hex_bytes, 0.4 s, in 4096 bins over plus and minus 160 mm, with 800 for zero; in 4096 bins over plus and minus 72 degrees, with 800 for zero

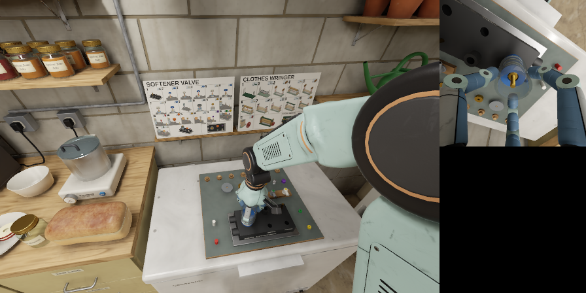R 106 564 336, 0 100 0, -99 0 -15, 50, tips 0 -32 146, 29 17 146, -28 17 146. Base. Camera 704, 0 63 78, 100 0 0

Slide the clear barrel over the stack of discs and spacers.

7FD80191E800800800C14800800800800800800800800800800800800
